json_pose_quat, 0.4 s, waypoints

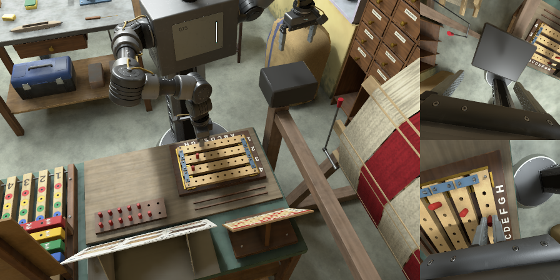R 443 -136 78, -1 0 -100, -98 19 1, 12. L 409 264 395, 0 0 -100, -2 -100 0, 110. Base. Camera 1230 -436 1129, -58 25 -78, 42 91 -2
{"right": {"position": [0.443, -0.136, 0.078], "rotation": [0.002, 0.635, -0.772, -0.002], "gripper": 0.012}, "left": {"position": [0.409, 0.264, 0.395], "rotation": [0.001, 1.000, -0.008, 0.000], "gripper": 0.110}, "base": [0.000, 0.000, 0.000]}

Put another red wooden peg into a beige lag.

{"right": {"position": [0.443, -0.136, 0.066], "rotation": [-0.001, 0.635, -0.772, 0.000], "gripper": 0.007}}
